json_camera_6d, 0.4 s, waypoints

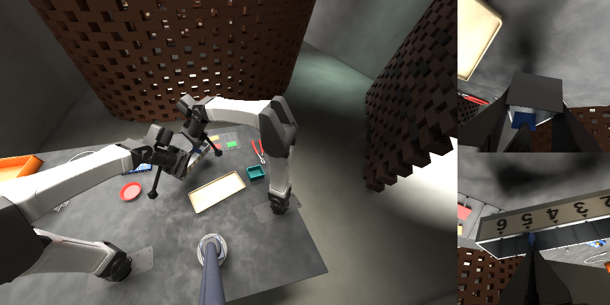R -145 -18 695, -44 41 80, -50 63 -60, 0. L -207 82 640, 28 19 94, -86 -39 33, 56. Camera 641, 0 -64 -77
{"right": {"position": [-0.145, -0.018, 0.695], "rotation": [0.749, 0.658, 0.076, -0.495, 0.632, -0.596], "gripper": 0.000}, "left": {"position": [-0.207, 0.082, 0.640], "rotation": [-0.426, 0.903, -0.054, -0.862, -0.386, 0.329], "gripper": 0.056}}

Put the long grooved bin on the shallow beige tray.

{"right": {"position": [-0.147, -0.015, 0.699], "rotation": [0.743, 0.664, 0.088, -0.492, 0.631, -0.600], "gripper": 0.000}, "left": {"position": [-0.209, 0.082, 0.640], "rotation": [-0.425, 0.904, -0.058, -0.864, -0.385, 0.324], "gripper": 0.046}}
